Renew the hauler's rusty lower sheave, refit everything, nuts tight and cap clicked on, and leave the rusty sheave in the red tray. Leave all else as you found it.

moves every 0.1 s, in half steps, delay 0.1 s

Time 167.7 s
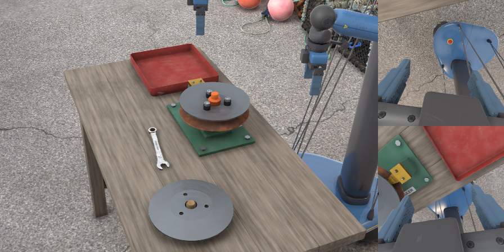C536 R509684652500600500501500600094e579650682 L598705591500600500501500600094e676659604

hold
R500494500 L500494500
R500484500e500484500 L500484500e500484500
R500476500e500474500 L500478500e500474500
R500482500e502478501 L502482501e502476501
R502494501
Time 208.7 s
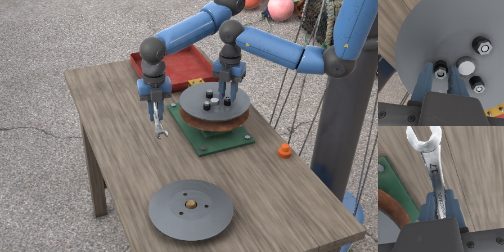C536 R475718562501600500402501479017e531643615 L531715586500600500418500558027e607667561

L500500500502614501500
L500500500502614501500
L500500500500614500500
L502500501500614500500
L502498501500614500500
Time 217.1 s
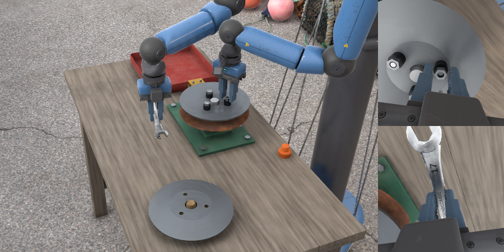C536 R475718562501600500402501479017e531643615 L531715586500600500566500425027e607667561

hold
hold
L500498500500500500500
hold
L500498500500492500500
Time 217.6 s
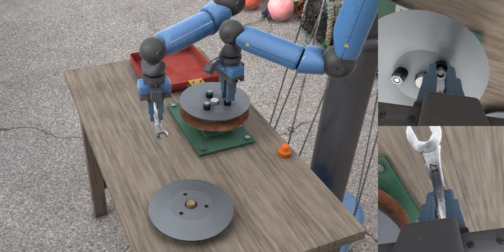C536 R475718562501600500402501479017e531643615 L531715586500600500551500414016e606667561

L500498500500452500500
L500498500500408500500
L500498500500390500500
L502498501500386500500
L502498501500386500500
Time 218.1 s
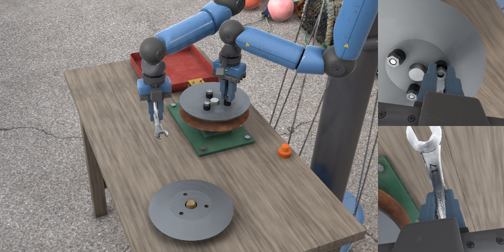C536 R475718562501600500402501479017e531643615 L531715586500600500594500465016e607667561

L502498501500386500500
L502498501500386500500
L502498501500386500500
L502498501500386500500
L502498501501386498500
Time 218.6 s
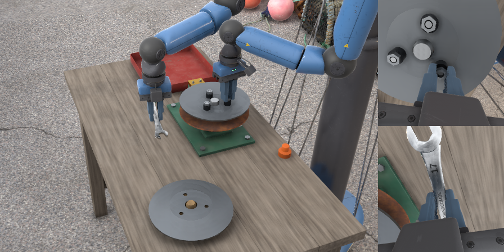C536 R475718562501600500402501479017e531643615 L531715586500600500574500567016e607667561

L502498501501386498500
L502498501500386500500
L502498501500386500500
L502498501501386498500
L502498501500386500500
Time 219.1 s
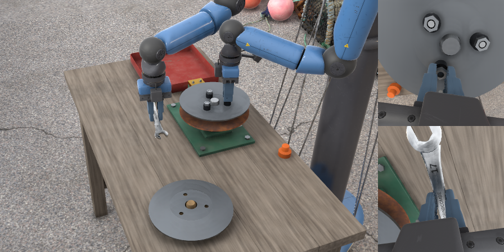C536 R475718562501600500402501479017e531643615 L531715586500600500474500597016e607667561

L502498501500386500500
L502498501500386500500
L502498501500386500500
L502498501500386500500
L502498501500386500500
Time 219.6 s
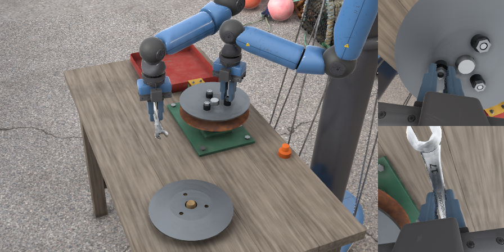C536 R475718562501600500402501479017e531643615 L531715586500600500402500522016e607667561

L502498501500386500500
L502498501500386500500
L502498501500386500500
L502498501500394500511
L502498501500434500500
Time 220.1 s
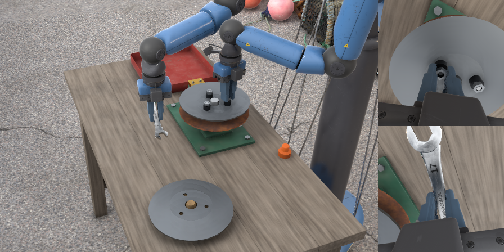C536 R475718562501600500402501479017e531643615 L531715586500600500435499424016e607667561

hold
L502498501500496500500
hold
hold
L500500500500508500500
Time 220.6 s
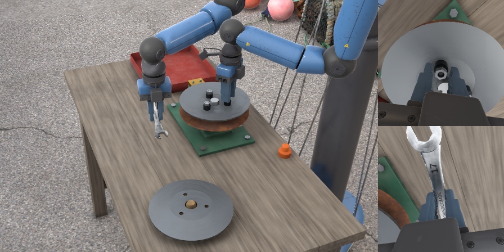C536 R475718562501600500402501479017e531643615 L532714586500600500451499413027e607667561

L500500500500548500500
L500500500500588500500
L500500500500606500500
L500500500500610500500
L500498500500608500500
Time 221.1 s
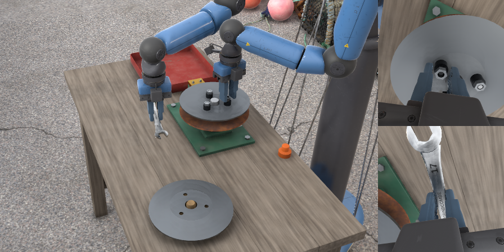C536 R475718562501600500402501479017e531643615 L531715586500600500408500462027e607667561

L500498500500610500500
L500500500500610500500
L500500500500610500500
L502500501501608498500
L502498501500608500500
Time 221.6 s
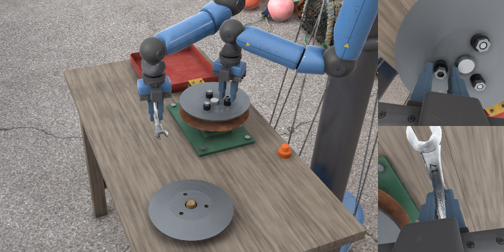C536 R475718562501600500402501479017e531643615 L531715586500600500421500561027e607667561

L500498500500610500500
L500500500500610500500
L500500500500610500500
L502500501500608500500
L502500501500608500500
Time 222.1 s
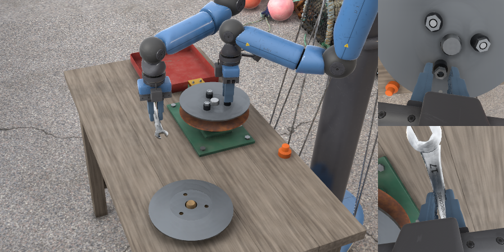C536 R475718562501600500402501479017e531643615 L531715586500600500513500599027e607667561

L500500500500610500500
L500498500500610500500
L500498500500610500500
L500500500500610500500
L500500500500602500473
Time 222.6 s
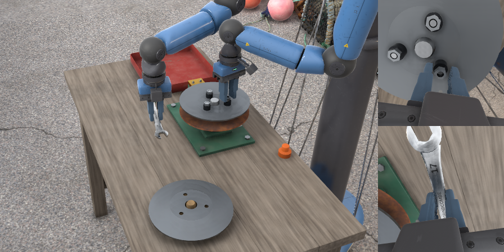C536 R475718562501600500402501479017e531643615 L531714586500600500593500538027e606667561

L500498500500562500500
L502498501500520500500
hold
hold
hold
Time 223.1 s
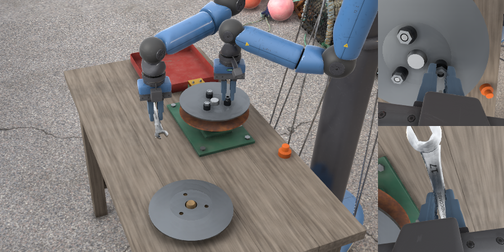C536 R475718562501600500402501479017e531643615 L531714586500600500600500501016e606667561

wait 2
L502500501500452500500
L502500501500404500500
L502500501500388500500
L502500501500388500500
L502500501500388500500
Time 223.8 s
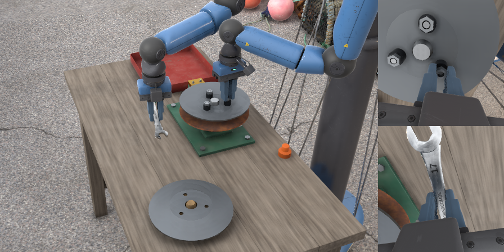C536 R475718562501600500402501479017e531643615 L531714586500600500577500564016e606667561

L502500501500388500500
L502500501500386500500
L502500501500386500500
L502500501500386500500
L502500501500388500500
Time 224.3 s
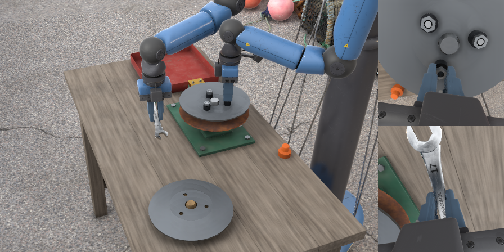C536 R475718562501600500402501479017e531643615 L531714586500600500480500598016e607667561

L502500501501388498500
L502500501501386498500
L502500501500386500500
L502500501500388500500
L502496501500386500500
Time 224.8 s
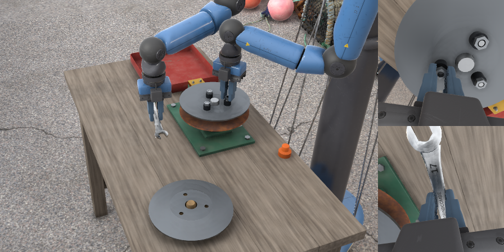C536 R475718562501600500402501479017e531643615 L531714586500600500408500539016e607667561

L502492501500394500500
L500492500500434500500
hold
hold
hold
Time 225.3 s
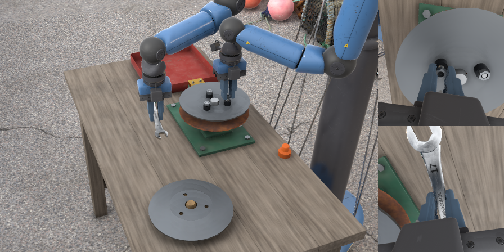C536 R475718562501600500402501479017e531643615 L531713586500600500405500468016e607667561

L505488498500514500500
L512476495500532500500
L526480484500552500500
L543490473500572500500
L553500467500586500500
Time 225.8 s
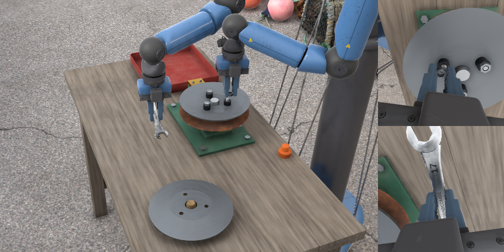C536 R474718562501600500402501479017e531643615 L534710584500600500400500491016e609667560

L557508464500594500500
L557512464500596500500
L557516464500596500500
L557518464498596499500
L556518466498596499500
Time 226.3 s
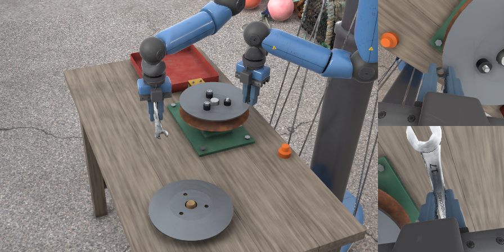C536 R475718562501600500402501479017e531643615 L550712575500600501429499571016e626667555

L554518465500594500500
L550516468500588500500
L540512475500570500500
L526508484500548500500
L513504493499524502500
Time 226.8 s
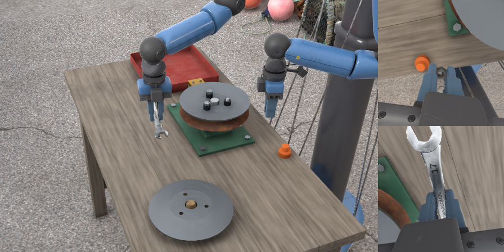C536 R475718562501600500402501479017e531643615 L564717565500600501508499600016e644663554

hold
L500500500
hold
hold
R500506500e502510501 L500508500e497510501
R500522500e502524501 L500522500e497524501
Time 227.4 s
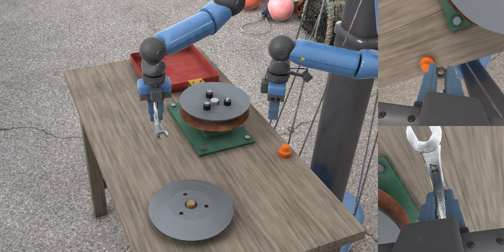C536 R475718562501600500402501479017e531644615 L565717565500600500514500599016e644663554

R500536500e502538501 L500536500e498536499
R500546500e500542500 L500548500e500542500
R500552500e500542500 L500554500e500542500
R501546498e500540500 L500548500e500542500
R501540498e500542500 L502542501e500542500
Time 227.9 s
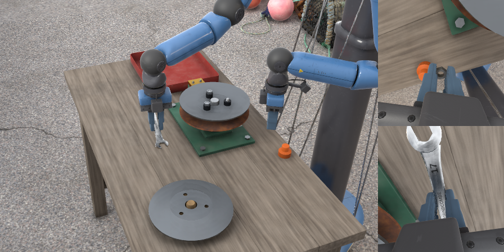C536 R475730562501600500402501479017e531655615 L565730565500600500514500599016e645674554

R500538500e502544501 L502538501e498542499
R500540500e501544503 L502540501e497542501
R500540500e501544503 L500540500e497542501
R500530500e503546504 L500530500e497542501
R500514500e503532504 L500516500e497528501
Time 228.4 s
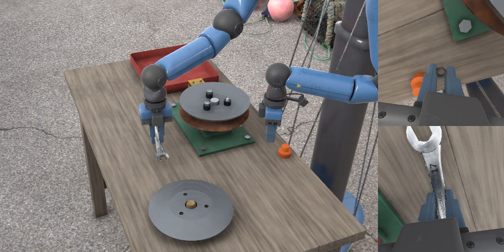C536 R475741562501600500402501479017e531667615 L565741565500600500514500599016e645686554

hold
hold
R502500501
hold
R500500500 L500500500
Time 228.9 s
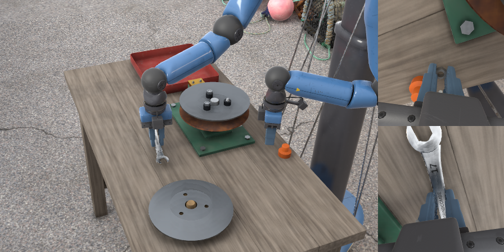C536 R475742562501600500402501479017e531668615 L565742565500600500514500599016e645687554

R500506500 L500506500
R500516500 L500516500
R502522501 L500524500
R500522500499500502525 L500524500500500500514
R500516500 L500516500
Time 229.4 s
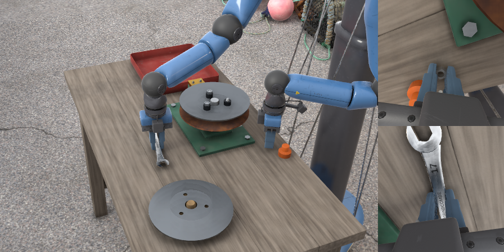C536 R475747562500600500402500479017e530667615 L565747565500600500514500599016e644688554

hold
hold
hold
hold
hold
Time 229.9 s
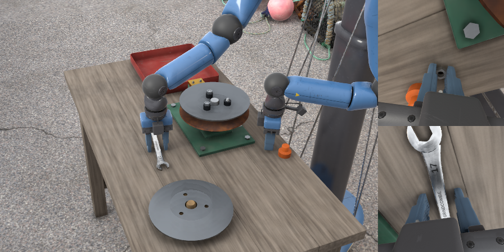C536 R475748562500600500402500479042e530667615 L565747565500600500514500599021e645688554

hold
hold
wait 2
R500490500e498488499 L502490501e500490500
R500476500e498472499 L500476500e500474500
R500460500e498460499 L500462500e497462501
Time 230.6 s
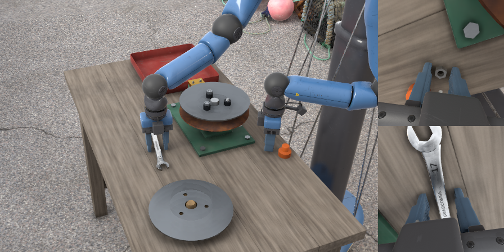C536 R475746561500600500402500479042e530665615 L565746565500600500514500599030e645685554

R502450501e501460503 L500452500e498458499
R502446501e503462504 L502446501e500458500
R502454501e499460502 L502454501e500460500
R500460500e498458499 L500458500e497460501
R500460500e498456499 L500460500e497460501
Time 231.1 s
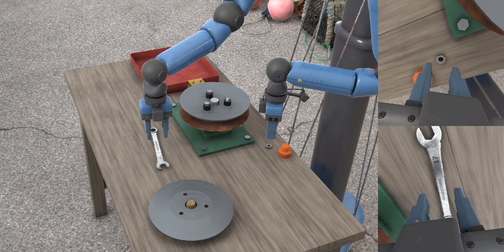C536 R475734562500600500402500479042e531656615 L565734565500600500514500599030e645675554

R500458500e498458499 L500458500e498458499
R500458500e498458499 L500458500e500460500
R500466500e496456498 L500466500e499460502
R500480500e495462497 L500482500e497468501
hold
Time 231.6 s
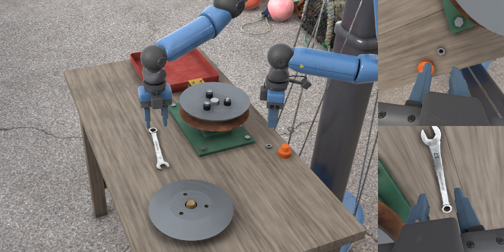C536 R475723561500600500402500479042e530642615 L565722565500600500514500599030e644662554

hold
hold
hold
hold
R519486507500514500491
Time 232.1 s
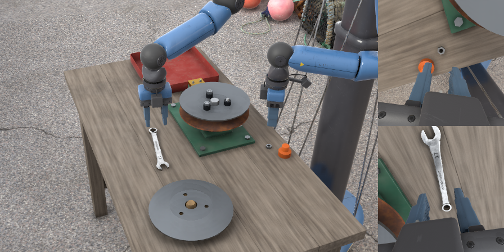C536 R475723561500600500402500479042e530642614 L565722565500600500514500599030e644662554

R539472516500530500500
R559460526500546500500
R574454531500558500500
R589460537501564498500
R596470541499568497500
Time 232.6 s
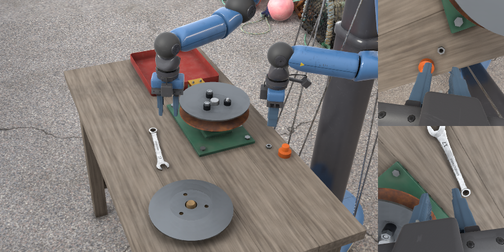C536 R489714568500600500402500518033e546656627 L565722565500600500514500599030e645662554

R600482542501570498500
R602490541501572498500
R602496541500572500500
R601502543500570500500
R594506540501564498500
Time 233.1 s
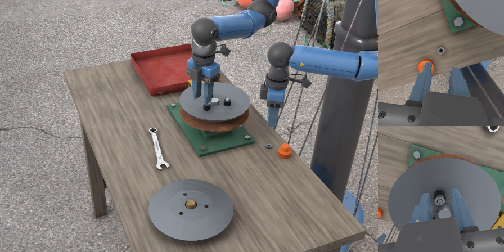C536 R513710578499600499429500570033e562664641 L565722565500600500514500599030e645662554

R580512532499554497500
R552522522499536497500
R524532510501520498500
R510534503
R502532501500502500467
